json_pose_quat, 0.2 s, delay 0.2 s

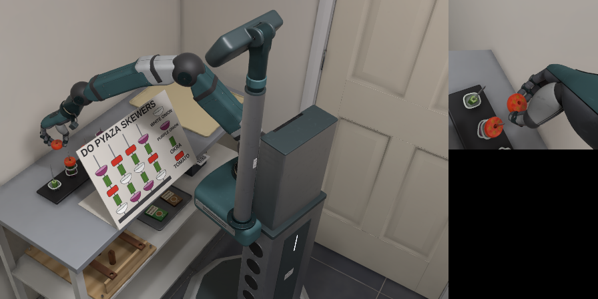R 576 416 171, 0 0 -100, 79 61 0, 32, tips 15 22 124, 21 71 125, 4 68 125. Base. Camera -736 985 1345, 52 -55 -66, -70 -72 5
{"arm": {"position": [0.576, 0.416, 0.171], "rotation": [0.001, 0.439, 0.898, -0.002], "gripper": 0.032, "thumb": [0.015, 0.022, 0.124], "index": [0.021, 0.071, 0.125], "middle": [0.004, 0.068, 0.125]}, "base": [0.000, 0.000, 0.000]}

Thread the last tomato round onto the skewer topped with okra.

{"arm": {"position": [0.540, 0.469, 0.161], "rotation": [0.000, 0.400, 0.916, 0.001], "gripper": 0.016, "thumb": [0.015, 0.029, 0.123], "index": [0.021, 0.066, 0.124], "middle": [0.004, 0.066, 0.125]}}
